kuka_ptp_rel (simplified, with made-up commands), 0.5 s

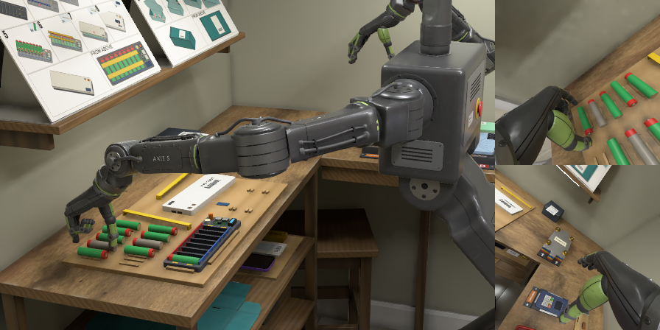R joints -40 76 92 136 98 -102 32, 268 -380 267, 0 0 -100, 100 0 0, 96, tips 15 -12 123, 21 106 124, 4 106 125, -13 107 122, -28 104 102. L joints 90 62 -102 69 85 -43 16, 599 475 49, 0 0 -100, -100 -9 0, 48, tips 15 -3 124, 15 -90 125, 7 -43 74, -10 -40 66, -21 -39 60. Torso joints 346. Base. Camera -307 1585 721, 41 -84 -35, -90 -43 -3

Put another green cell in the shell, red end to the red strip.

L: PTP_REL {A1 -0.53, A2 -1.11, A3 0.49, A4 -2.16, A5 1.71, A6 -0.26, A7 -1.90}
L: GRIP(48.0)
